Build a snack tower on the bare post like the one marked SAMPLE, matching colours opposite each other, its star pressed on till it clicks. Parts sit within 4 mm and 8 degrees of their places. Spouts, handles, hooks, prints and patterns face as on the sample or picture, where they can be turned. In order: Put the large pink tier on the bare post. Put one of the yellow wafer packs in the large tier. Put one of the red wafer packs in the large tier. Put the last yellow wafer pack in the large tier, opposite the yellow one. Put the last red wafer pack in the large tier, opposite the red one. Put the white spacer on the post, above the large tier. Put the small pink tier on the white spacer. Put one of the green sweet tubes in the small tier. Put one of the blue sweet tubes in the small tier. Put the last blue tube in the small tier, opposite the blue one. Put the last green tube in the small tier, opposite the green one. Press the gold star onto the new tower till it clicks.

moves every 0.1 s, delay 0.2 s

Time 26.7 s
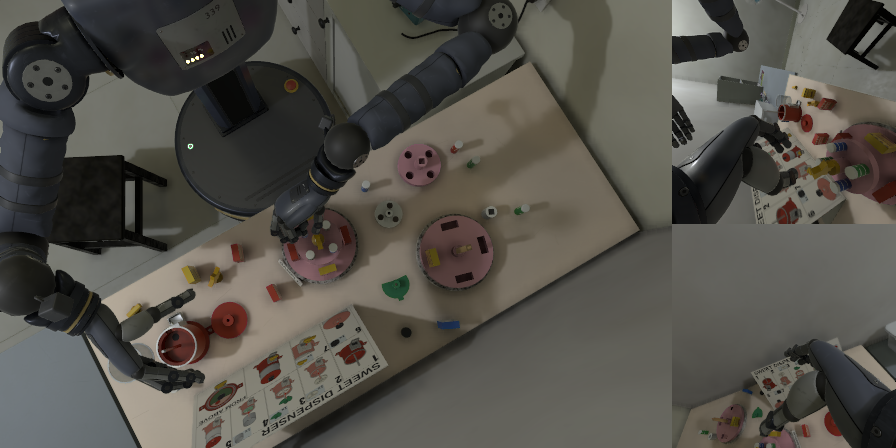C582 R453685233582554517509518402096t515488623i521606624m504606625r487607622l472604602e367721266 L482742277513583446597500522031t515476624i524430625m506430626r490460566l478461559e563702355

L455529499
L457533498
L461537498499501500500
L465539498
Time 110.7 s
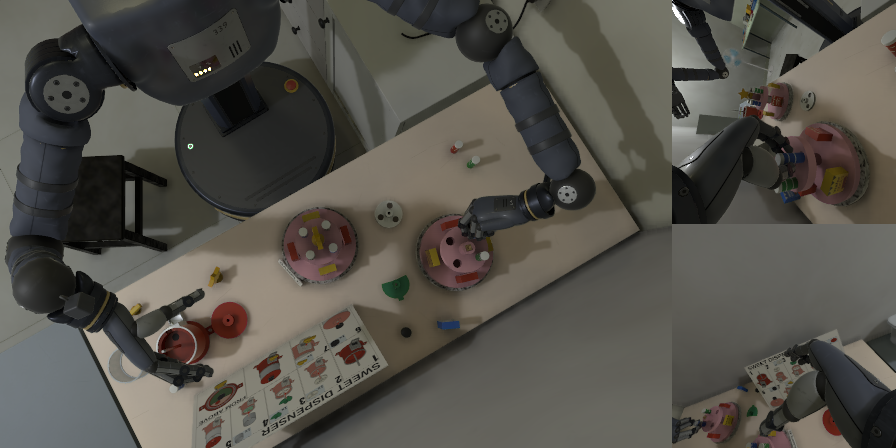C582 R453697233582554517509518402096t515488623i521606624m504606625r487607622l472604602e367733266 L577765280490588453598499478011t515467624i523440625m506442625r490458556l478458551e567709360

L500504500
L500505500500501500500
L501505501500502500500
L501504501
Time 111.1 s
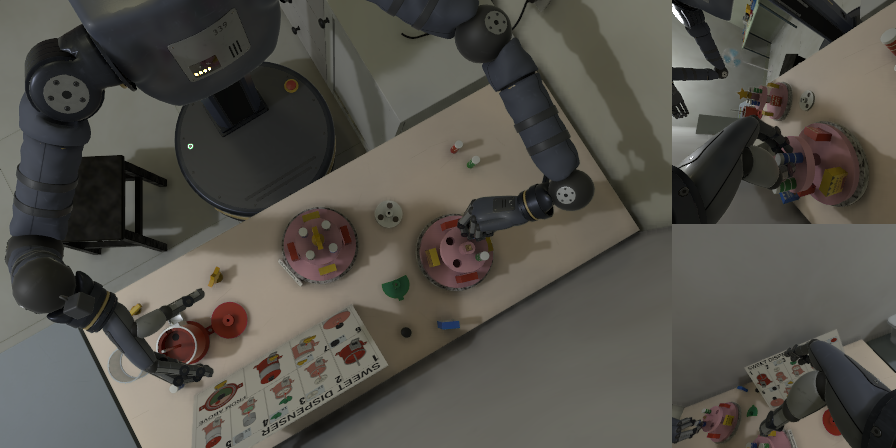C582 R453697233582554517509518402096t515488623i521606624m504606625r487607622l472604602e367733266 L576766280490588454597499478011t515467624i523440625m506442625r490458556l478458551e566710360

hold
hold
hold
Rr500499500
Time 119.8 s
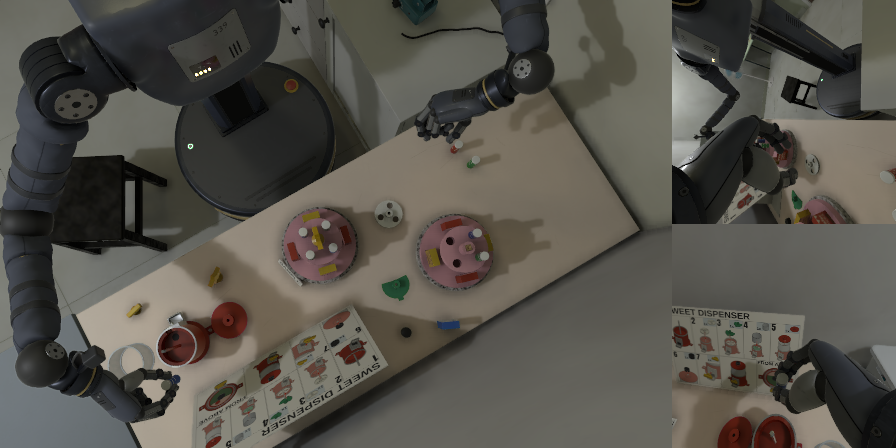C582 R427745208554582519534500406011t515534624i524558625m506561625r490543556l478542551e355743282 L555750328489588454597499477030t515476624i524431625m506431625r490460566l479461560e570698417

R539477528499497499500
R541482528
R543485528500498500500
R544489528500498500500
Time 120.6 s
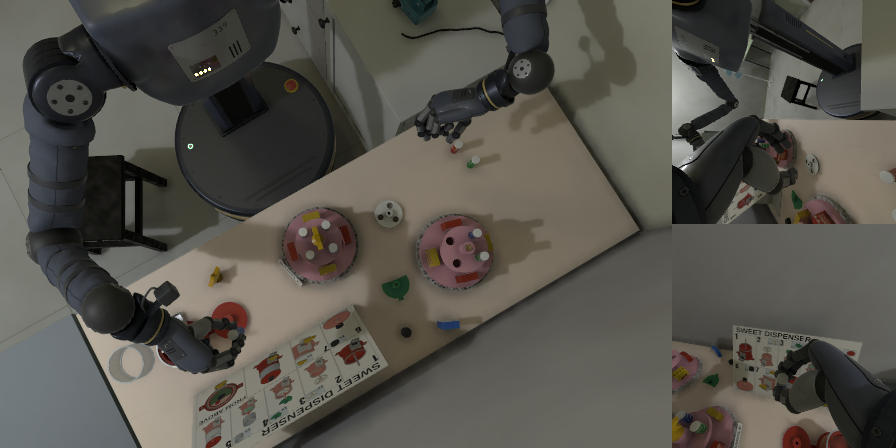C582 R464728234553582522541499409011t515534624i524558625m506561625r490543556l478542551e376743269 L555750328489588454597499477030t515476624i524431625m506431625r490460566l479461560e570698417

R548502523499498500500
R548504522499498500500
R548506520500498500500
R548509519500498500500
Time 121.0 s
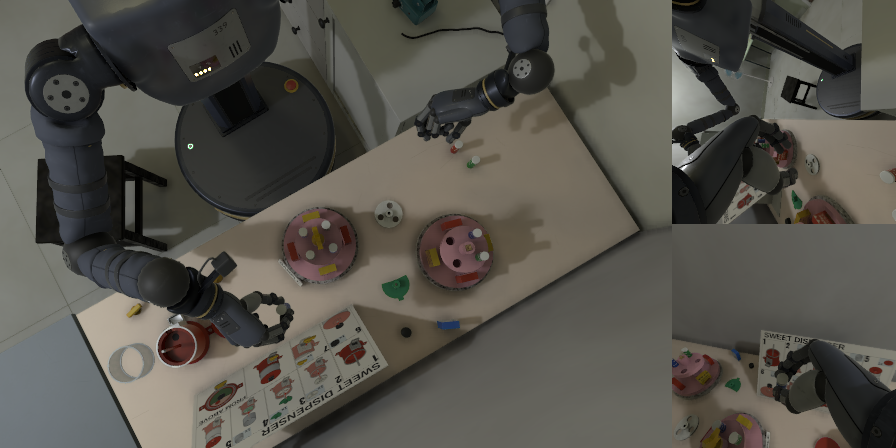C582 R485728244552582523544498410011t515534624i524558625m506561625r490543556l478542551e393745267 L555750328489588454597499477030t515476624i524431625m506431625r490460566l479461560e570698417

R549511518499498500500
R549512517499498499500
R549513516500498499500
R548515515500498500500e532496506
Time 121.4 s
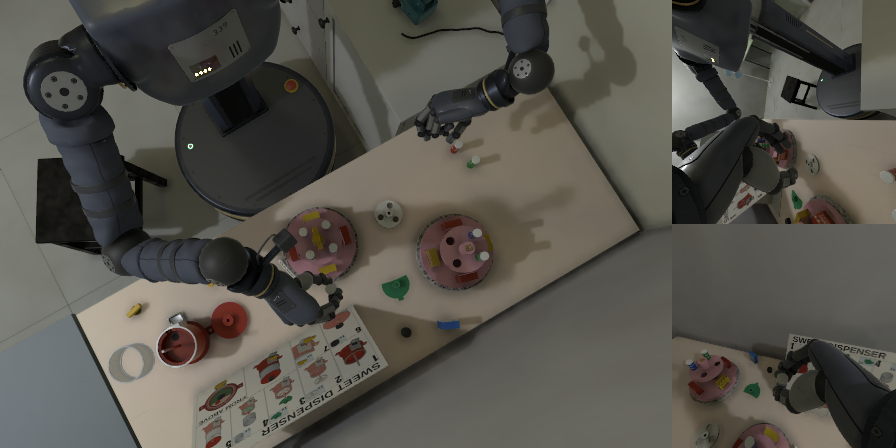C582 R504731251551583524546498411011t515534624i524558625m506561625r490543556l478542551e406745268 L555750328489588454597499477030t515476624i524431625m506431625r490460566l479461560e570698417

R548517514500498500500e524486496
R548518511499498499500e523484495
R547520509499498499500e528490504
R548521509500498499500
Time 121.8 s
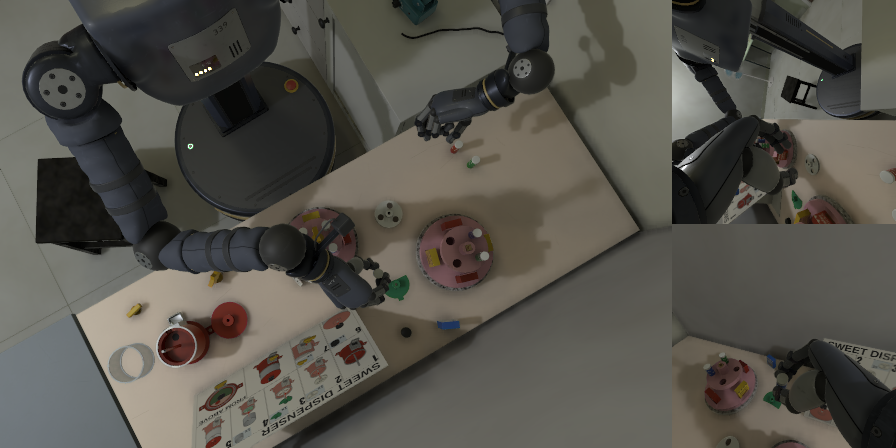C582 R528739259550583526550497413011t515534624i524558625m506561625r490543556l478542551e423741270 L555750328489588454597499477030t515476624i524431625m506431625r490460566l479461560e570698417

R548522508500498500500
R547525507t501510497i499496499m500493497e534492515
R545526505499499499500e530484509
R538524503500499499500e525479503
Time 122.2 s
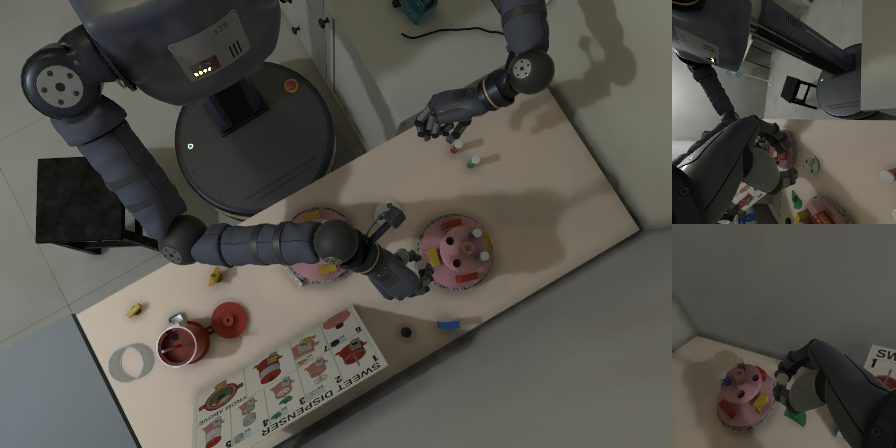C582 R546747263549583527552497415011t515534624i524558625m506561625r490543556l478542551e434739274 L555749328489588454597499477030t515476624i524431625m506431625r490460566l479461560e570698417

R530520501e521478502
R521517500500500499500e516483502
R514514499e512488502
R507509498
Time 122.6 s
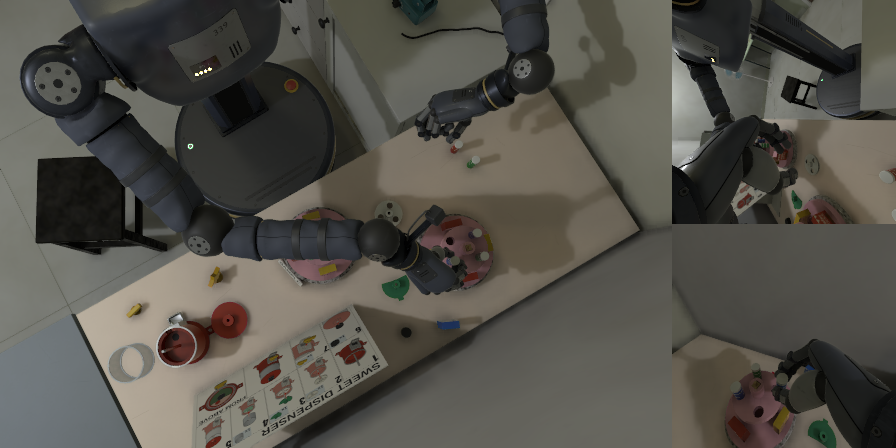C582 R565758265549583528554496416011t516534624i523558625m507560625r490543556l478542551e448729277 L555749328489588454597499477030t515476624i524431625m506431625r490460566l479461560e570698417

hold
hold
hold
hold
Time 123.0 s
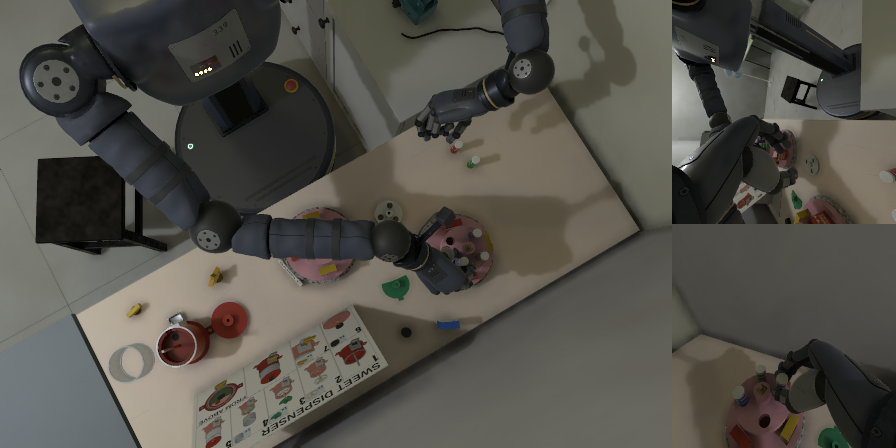C582 R568762265549582528554496416011t516534624i523558625m507560625r490543556l478542551e450728278 L555750328489588454597499477030t515476624i524431625m506431625r490460566l479461560e570698417

hold
R500500500499500503500
R499501499497500505500e505490498
R500501499
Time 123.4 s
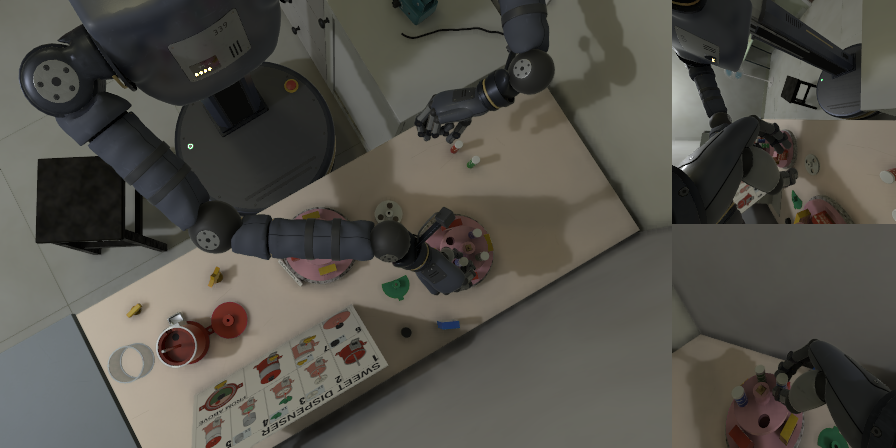C582 R567762264549583527554496416011t516534624i523558625m507560625r490543556l478542551e450728278 L555750328489588454597499477030t515476624i524431625m506431625r490460566l479461560e570698417

R500503499e501494497
R500505501e500495497
R499506500e500497498
Re500499499
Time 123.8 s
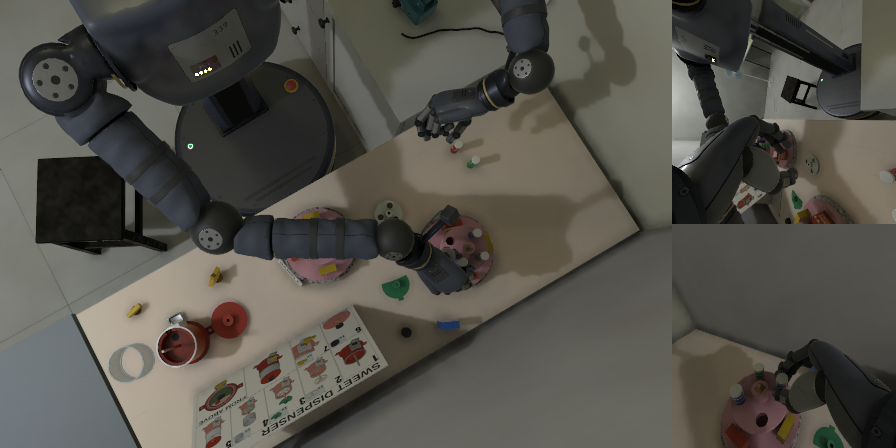C582 R567763264546585525554496416011t516534624i523558625m507560625r490543556l478542551e451724277 L555750328489588454597499477030t515476624i524431625m506431625r490460566l479461560e570698417

hold
hold
hold
R500502500
R500504500e501497499
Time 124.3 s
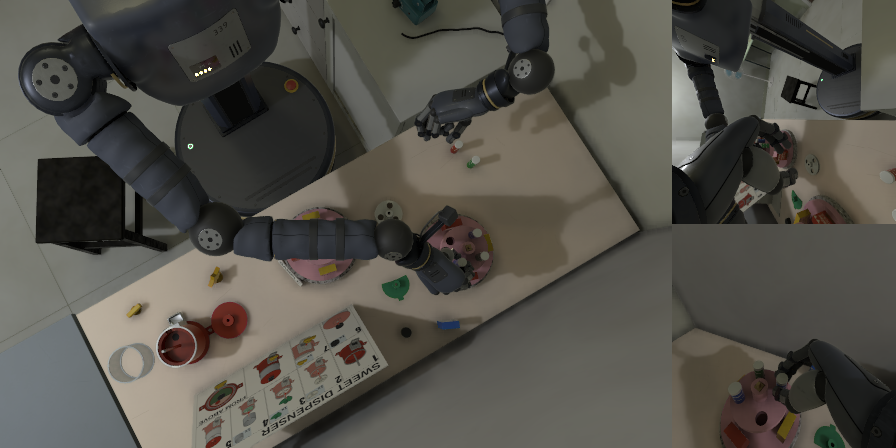C582 R567764264546585525554496416011t516534624i523558625m507560625r490543556l478542551e451724277 L555750328489588454597499477030t515476624i524431625m506431625r490460566l479461560e570698417

R500506501e501496498
R500505500e501497499
R500504501e500499500
hold
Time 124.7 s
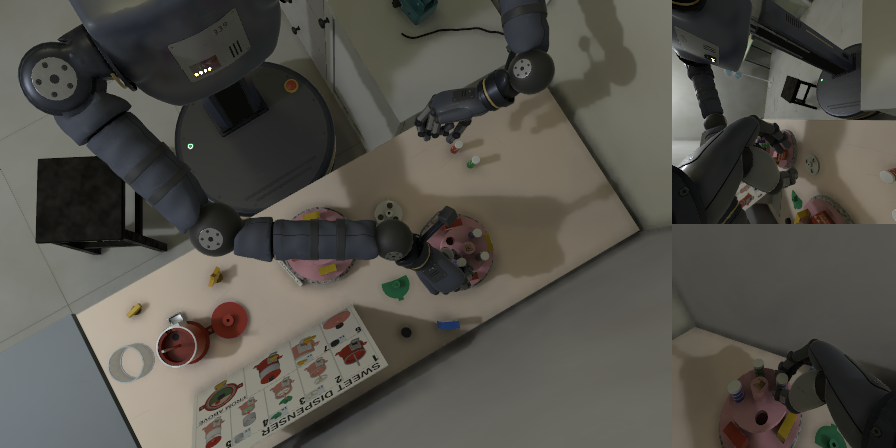C582 R567766264546585525554496416011t516534624i523558625m507560625r490543556l478542551e451723276 L555750328489588454597499477030t515476624i524431625m506431625r490460566l479461560e570698417

hold
hold
hold
L500500500e499507500
Le499510500
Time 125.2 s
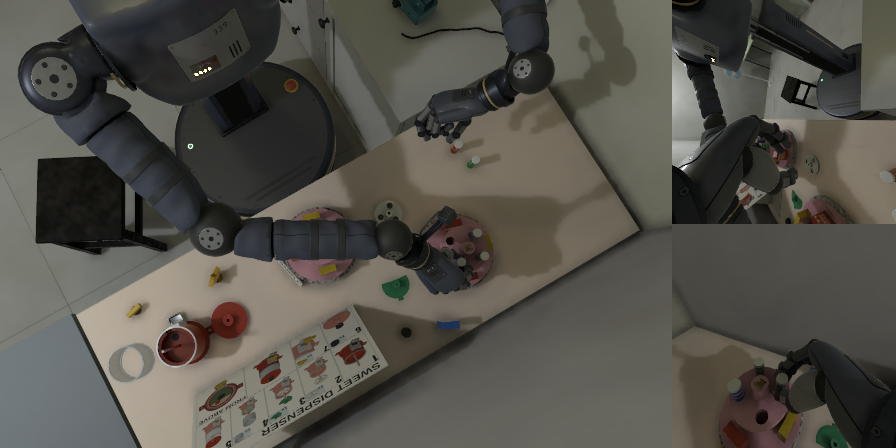C582 R567766264546585525554496416011t516534624i523558625m507560625r490543556l478542551e451723276 L555750328489588454597499477030t515476624i524431625m506431625r490460566l479461560e570698417

Le499511499
Le499511499
Le498512501
Le498513499
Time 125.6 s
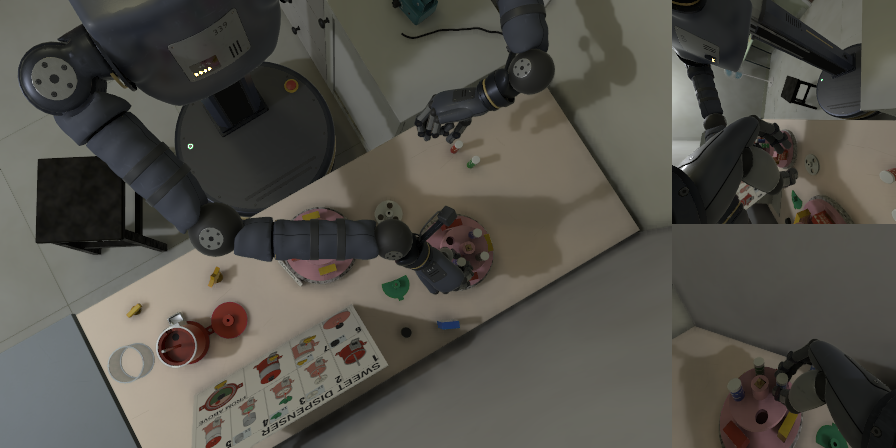C582 R567766264546585525554496416011t516534624i523558625m507560625r490543556l478542551e451723276 L555750328489588454597499476030t515476624i524431625m506431625r490460566l479461560e570701417

Le498514498
Le498515498
Le497517498
Le496519497
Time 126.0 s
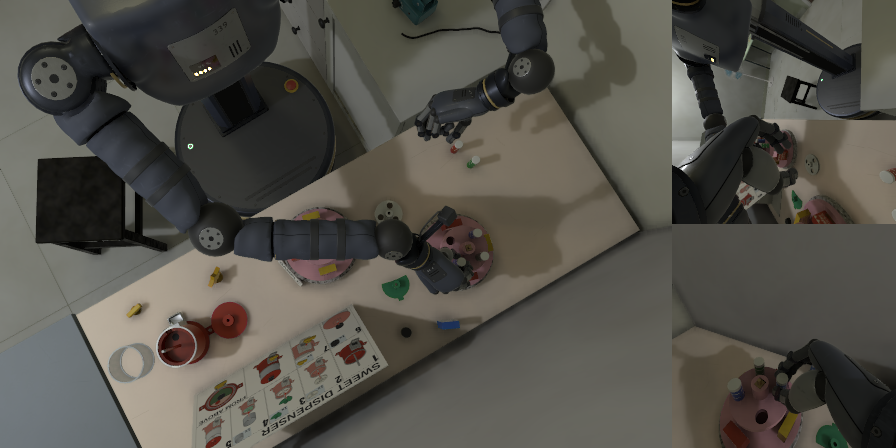C582 R567767264546585525554496416011t516534624i523558625m507560625r490543556l478542551e451723276 L555750328489588454597500476030t515476624i524431625m506431625r490460566l479461560e569708417

Le495521496
Rt499510497i500497499 Le495522494
Le494523494
hold
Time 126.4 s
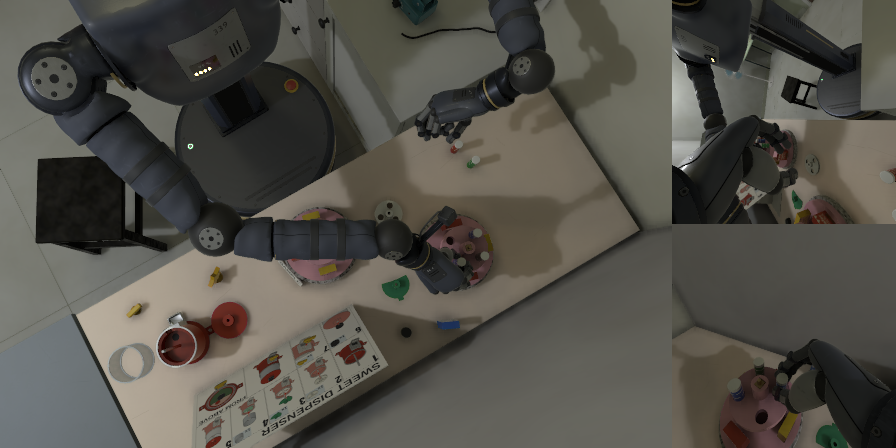C582 R567767264546585525554496416011t516534624i523558625m507560625r490543556l478542551e451723276 L555750328489588454597500476030t515476624i524431625m506431625r490460566l479461560e567717415

hold
hold
Rt500508498m499494497
Rt500503499i500499500m500497499
Rt500499500i500501500m500501500
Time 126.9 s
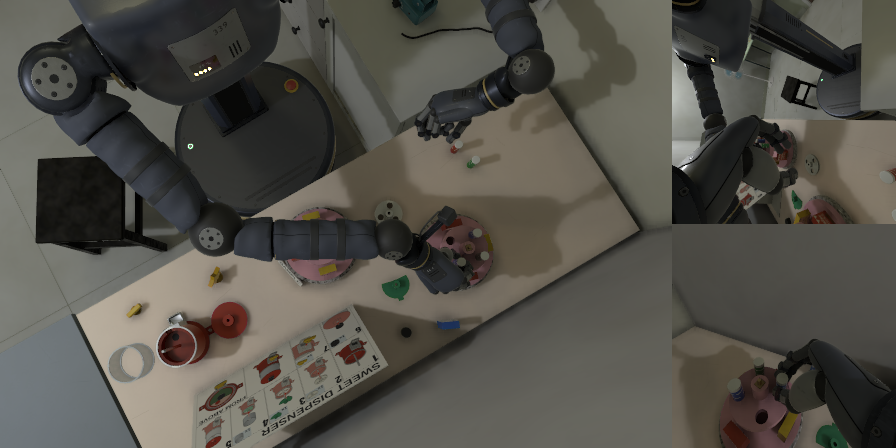C582 R567766264546585525554496416011t515534624i524558625m507560625r490543556l478542551e451723276 L555750328489588454597499476030t515476624i524431625m506431625r490460566l479461560e566721415

Rt500498500i500502500m500502500
Rt500497500i500503500m500503500
Rt500496500i500504500m500504500
Rt500493500i500509500m500507500r500498503l501498502
Rr500499503l501497503
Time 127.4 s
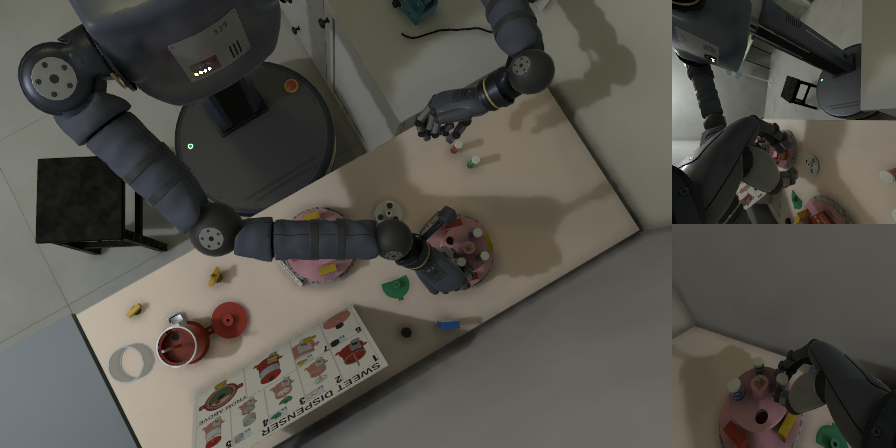C582 R567767264546585525554496416016t516531624i524561625m507563625r490543556l478542551e451723276 L555750328489588454597499476030t515476624i524431625m506431625r490460566l479461560e566721415

Rr500498506l500498505
Rr500500504
R499499499r500499503l500500502 L500500500t500502500i500498500m500498500
R496492497r500500502l501500502e496494493 L507501497500496500500
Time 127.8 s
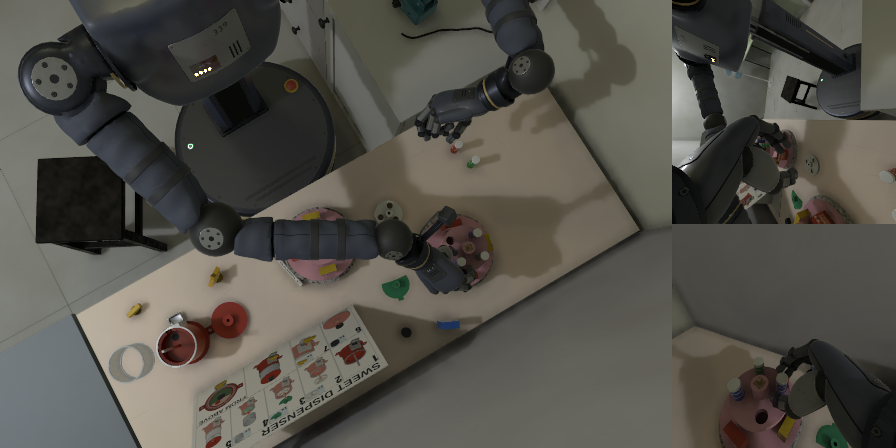C582 R567767264546585525554496416030t515525624i524569625m507569625r490541561l478539555e451723276 L555750328489588454597499476030t515476624i524431625m506431625r490460566l479461560e566721415

R491482494r500500502e491489486 L515502494500492500500
R483475489r500500502l501500502 L519504489499487500500
R475473485r500500502l500500502 L519506484498484500500
R466473483 L517509481498482500500
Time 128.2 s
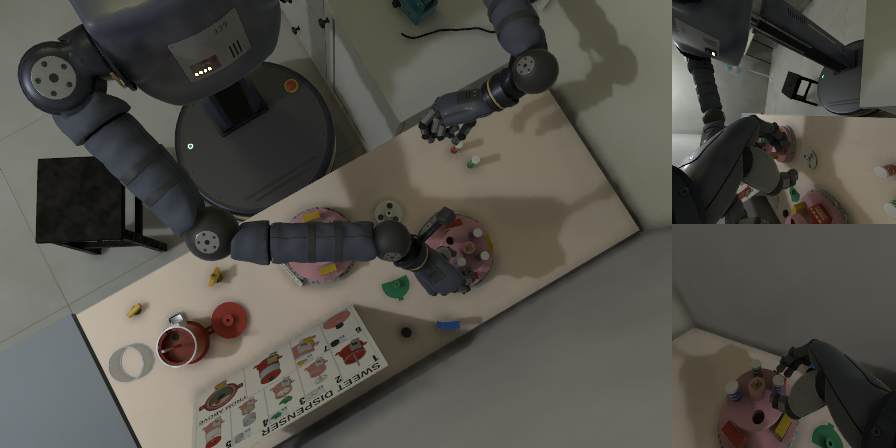C582 R565762263546585525554496416030t515524624i524569625m507569625r490541564l479539558e447719271 L559750326493588453599500485034t515478624i524429625m506429625r490460566l479461560e566721414

R458476483r500499501 L515510480498482500500
R452481486r500499501e454495473 L514512481499482500500
R449486489e453496477 L514515483499482500500
R448490491e450499482 L515518488498482499500
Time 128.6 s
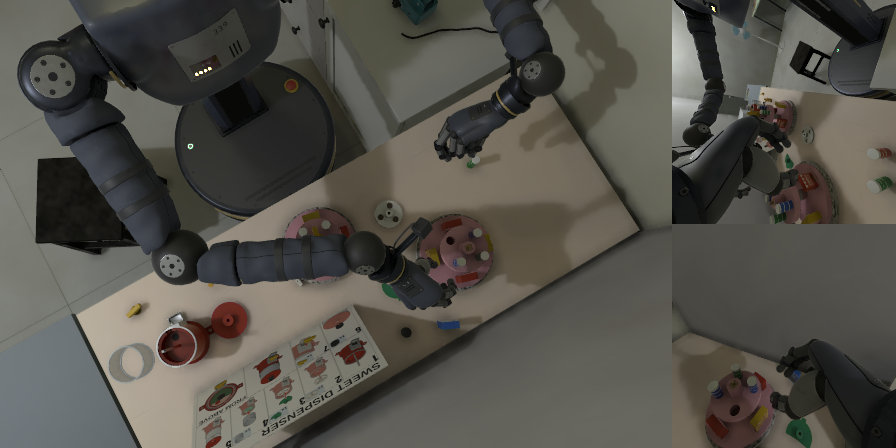C582 R552752256546585525553496416030t515524624i524569625m507569625r490541565l478539559e435718262 L567754318504587450600500508034t515478624i524429625m506429625r490460566l479461560e565723414

R447493493e449499486 L514521494498482499500
R447496494e448498489 L513522502498482499500
R447498495e448498493 L511522509498481499500
R446500496e447498497 L509521515499481499500
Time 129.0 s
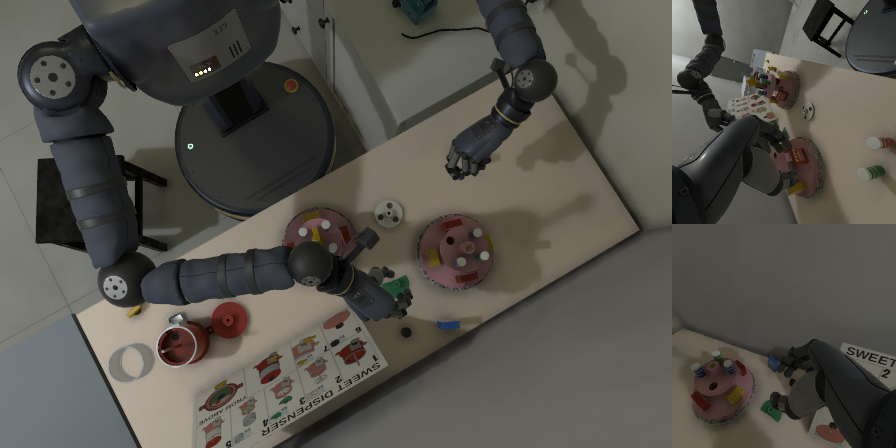C582 R526746252546585525553496416030t515524624i524569625m507569625r490540566l478539559e408717253 L574763313519586452593500538034t515478624i524429625m506429625r490460566l479461560e563726417

R446501497e446497501 L507519518499482499500
R446502497e446494504 L506517519498483499500
R447502497 L505516519498484499500
R447503498 L504515516499488499500
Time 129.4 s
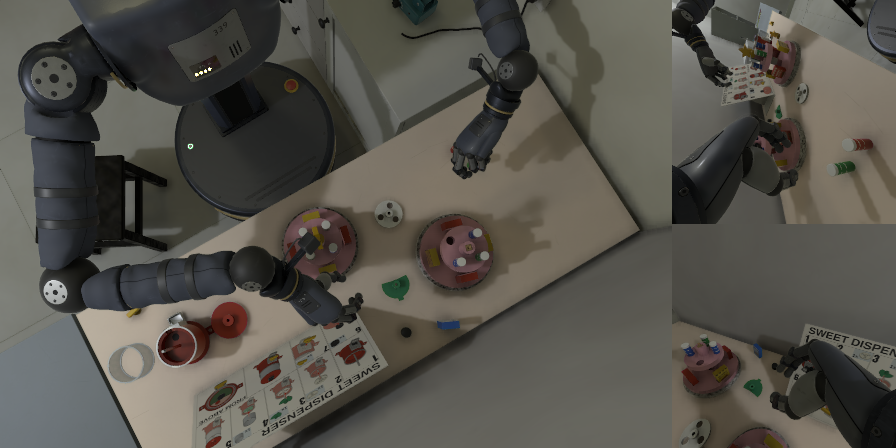C582 R503746250546585525553496416030t515524624i524569625m507569625r490540566l479539559e384715253 L579772320533585458579500562034t515478624i524429625m506429625r490460566l479461560e560720429

R447503499 L503515513500492499500
R446504498 L502511508
R447504498
R447504499
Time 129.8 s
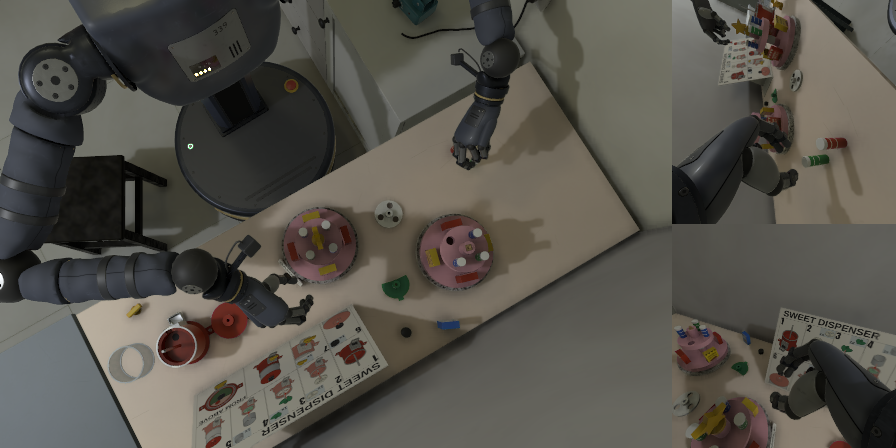C582 R480747249546585525553496416030t515524624i524569625m507569625r490540566l479539559e360711260 L581778327540584463568500574034t515478624i524429625m506429625r490460566l479461560e559715434

R447505499
R447504499
R447504499
R448502498
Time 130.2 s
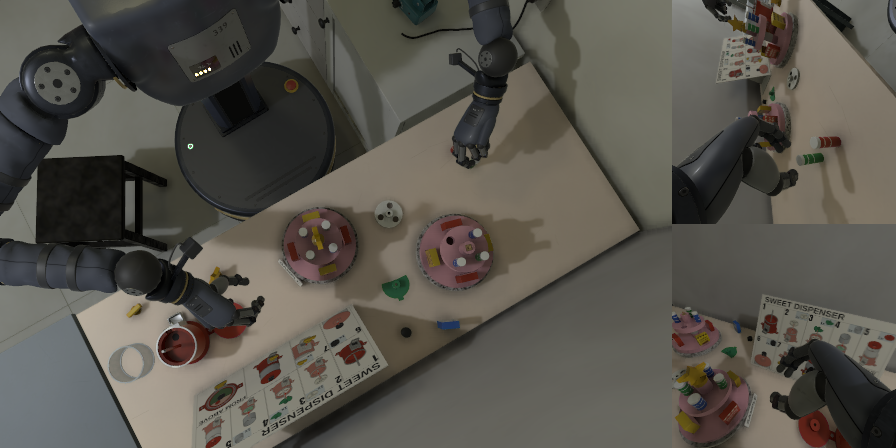C582 R456749248546585525553496416030t515524624i524569625m507569625r490540566l479539559e339701273 L581779327540584463568500574034t515478624i524429625m506429625r490460566l479461560e559715434

R450501497
R459500497
R470499497
R484499498 L500500500
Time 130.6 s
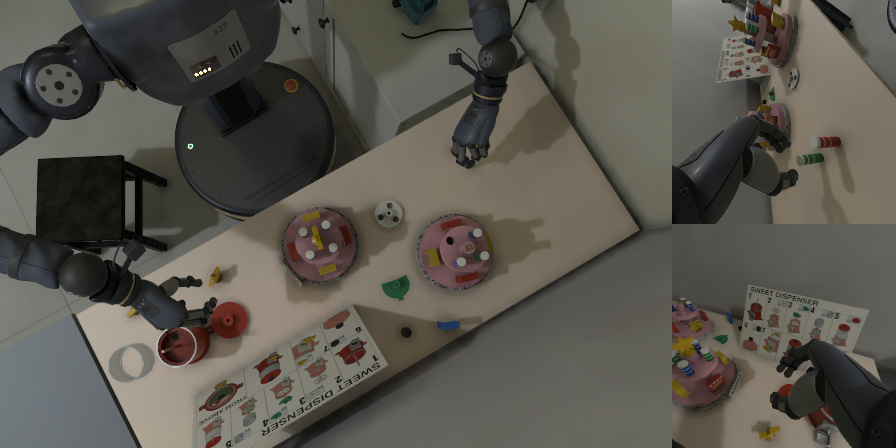C582 R436750248546585525553496416030t515524624i524569625m507569625r490540566l479539559e328691285 L581779327540584463568500574034t515478624i524429625m506429625r490460566l479461560e559715434

R495500499
hold
hold
L502509499t500498500i500502500m500502500
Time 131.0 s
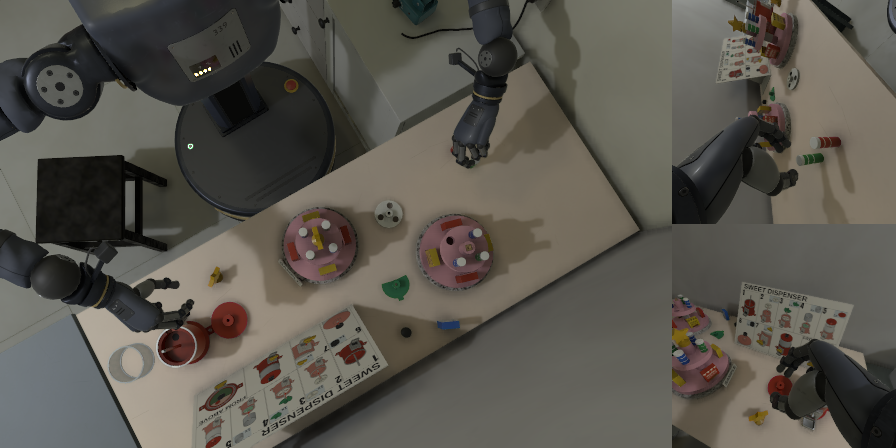C582 R428750247546585525553496416030t515524624i524569625m507569625r490540566l479539559e325686291 L581779327540584463568500574034t515478624i524429625m506429625r490460566l479461560e559715434

L503518498t500496500i500501500
L503521496t500498500i500501500
L503519496t500496499i500501500m500502499
L503516497t500497500i500502500m500503500
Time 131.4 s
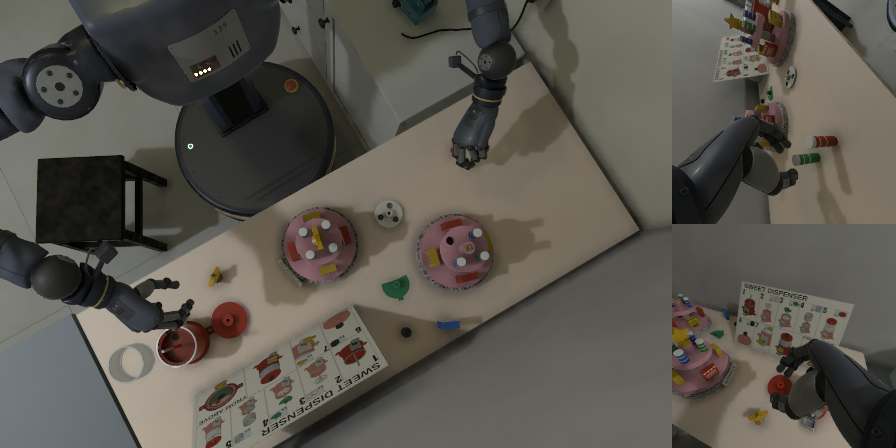C582 R428750247546585525554496416030t515524624i524569625m507569625r490540566l479539559e325686291 L582784326540584463568500574030t515475624i524430625m506431625r490460566l479461560e558721432

L502511499t500498500i500501500m500501500
L500506500t500495499i500502500m500502500r500500498l500500498
L500502500t500501500i500499500m501500500r500499500l500500501
Lt500497500i500502500m500502500r500500499l500500499
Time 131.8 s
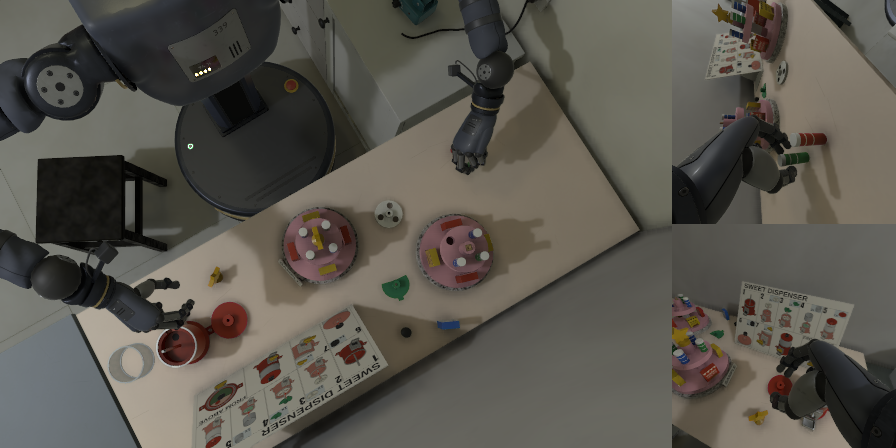C582 R428750247546585525554496416030t515524624i524569625m507569625r490540566l479539559e325686291 L583790325540584463568500574025t515472624i524432625m506433625r490460566l479461559e556726430

Lt500500501i500502500m500503500r500500501l500500501
Lt500497500i500504500m500504500
Lt500497500i500504500m500504500
Lt500496500i500504500m500504500
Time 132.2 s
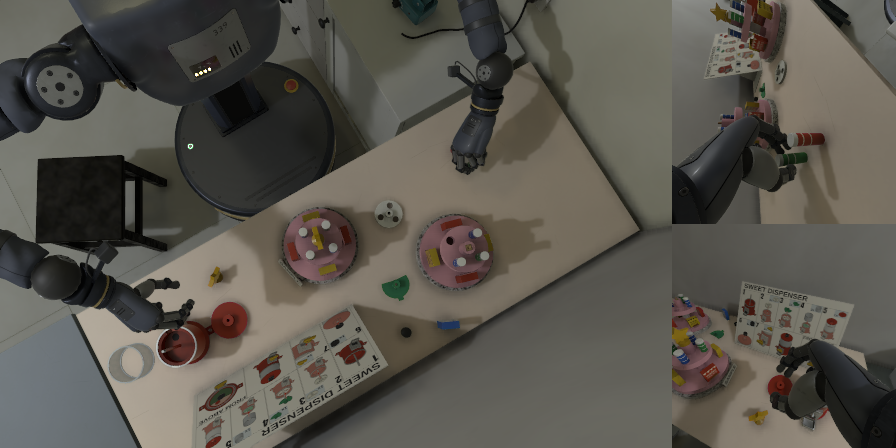C582 R428750247546585525554496416030t515524624i524569625m507569625r490540566l479539559e325686291 L583790325540584463568500574020t515470624i524434625m506436625r490460566l479461559e556726430

Li500504500m500505500
Lt500499500i500504500m500505500
Lt500501500i500504500m500499500
Li500505500
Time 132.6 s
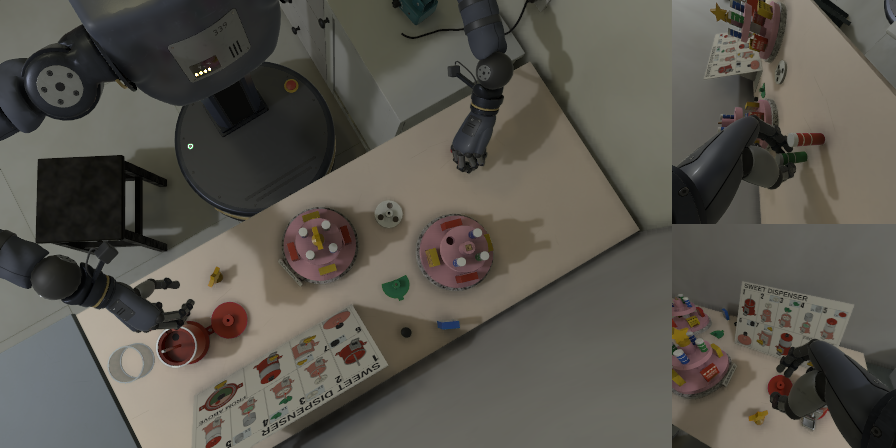C582 R428750247546585525554496416030t515524624i524569625m507569625r490540566l479539559e325686291 L583790325540584463568500574013t515468625i524439625m506440626r490460566l478461560e556726430

Li500505500
Lt500495499i500501499m500503499
Lt501491498m500505499r500500498l500500498
Lt501492498i499500499r500500497l501500497
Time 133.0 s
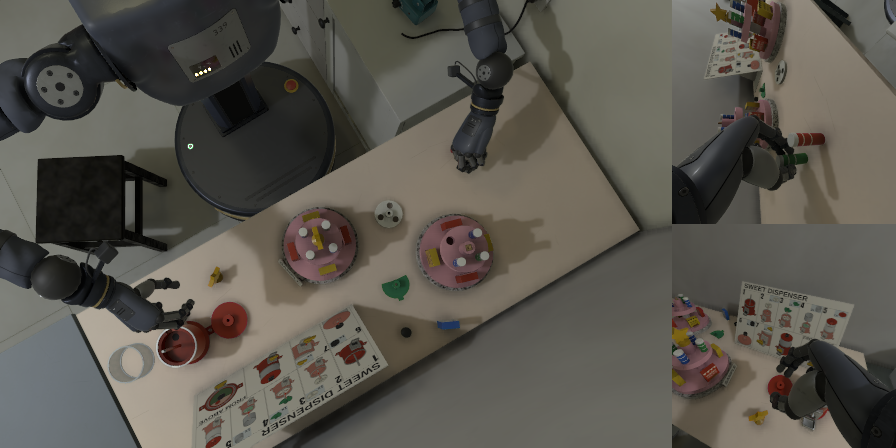C582 R428750247546585525554496416030t515524624i524569625m507569625r490540566l479539559e325686291 L583790325540584463568500574014t515470625i524443626m506438625r490460566l479461560e556726430

L500498500i499502499r500500497
L500489500t501493498i499504499m500504498r500500497l501499497
L501479500t500492498m499505498r500500497
L500477500r500500497l500500498e507480503
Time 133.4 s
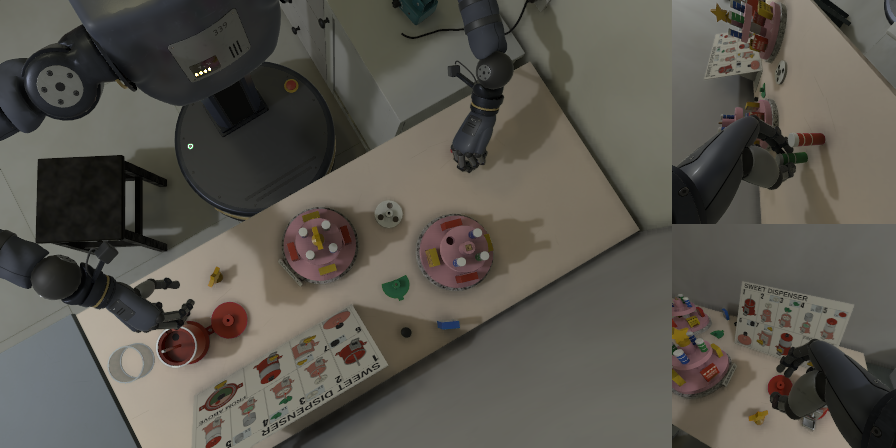C582 R428750247546585525554496416030t515524624i524569625m507569625r490540566l479539559e325686291 L583788325540584463568500574012t515467624i524441625m507440625r490460562l479461556e557725431

L499480500r500500497l500500498
L500488500l500500498
hold
Lr500499498l500499498
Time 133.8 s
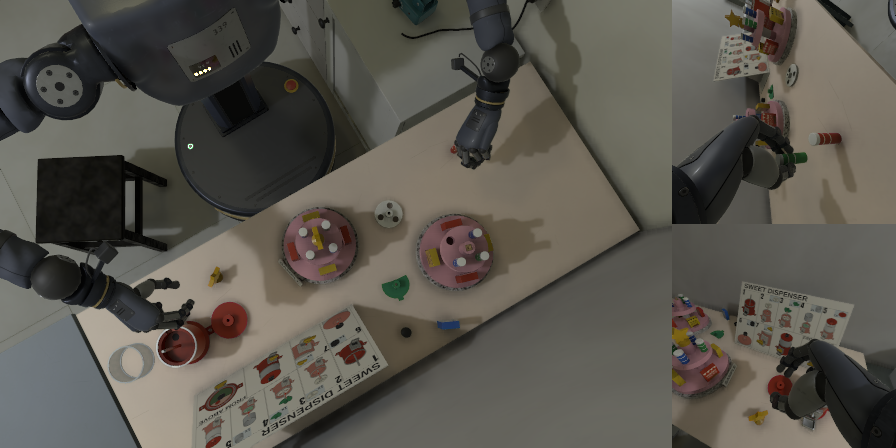C582 R428750247546585525554496416030t515524624i524569625m507569625r490540566l479539559e325686291 L583780325540584463568500574011t515467624i524441625m506441625r490460559l479460554e559719432

hold
L499498499
L497489492500498500500r499498499l500499499
L494480483500497500500
L489474472500496500500
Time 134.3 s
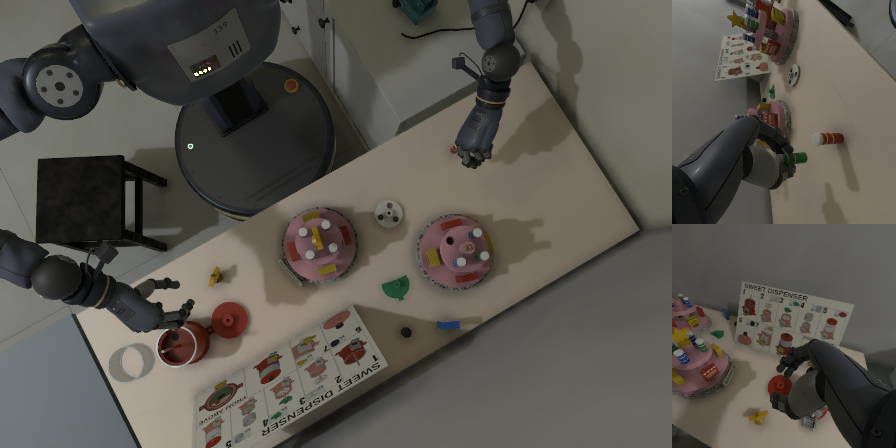C582 R428750247546585525554496416030t515524624i524569625m507569625r490540566l479539559e325686291 L582779325540584463567500574011t515467624i524441625m506441625r490459557l478459552e559718432

L485473464500494501500
L484474460500493501500
L483476458500493501500
L482478457499492501500
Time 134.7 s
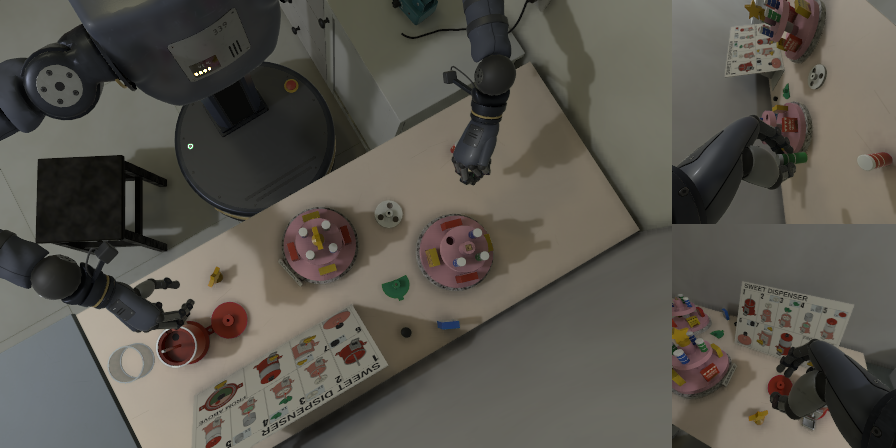C582 R428750247546585525554496416030t515524624i524569625m507569625r490540566l479539559e325686291 L577767310543584467561500580011t515467624i524441625m506441625r490458556l478458551e562725421

L482481456499492500500
L482485456500493500500
L483488457500494501500
L485495464500495501500
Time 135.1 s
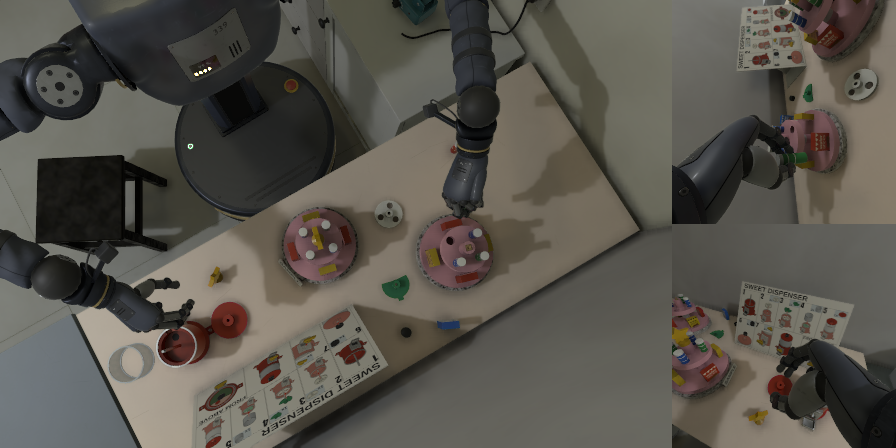C582 R428750247546585525554496416030t515524624i524569625m507569625r490540566l479539559e325686291 L570759293545584471552501585011t515467624i524441625m506441625r490458556l478458551e562734406

L488502473500496500500
L493509483
L496513490
L498510496
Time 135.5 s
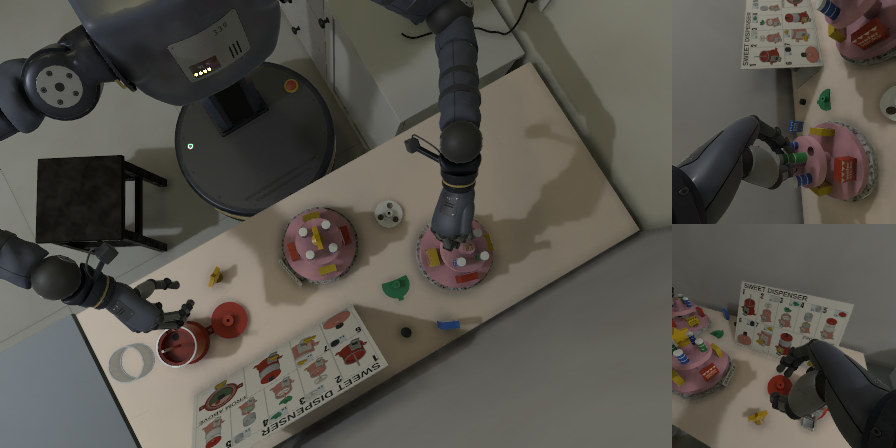C582 R428750247546585525554496416030t515524624i524569625m507569625r490540566l479539559e325686291 L564758279547585475546501589011t515467624i524441625m506441625r490458556l478458551e559740387

hold
hold
hold
hold
L500502501499500500500
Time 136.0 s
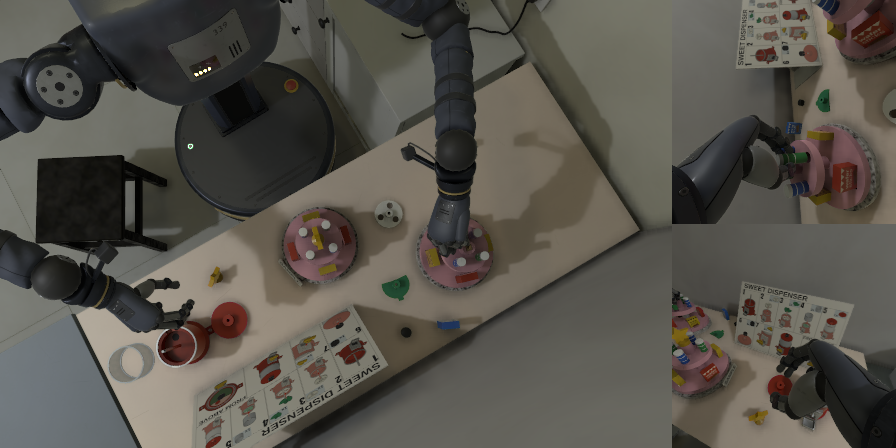C582 R428750247546585525554496416030t515524624i524569625m507569625r490540566l479539559e325686291 L564761277547585475546501589011t515467624i524441625m506441625r490458556l478458551e558742385

L500504501499500499500
L500506501
L500507500
L500505500
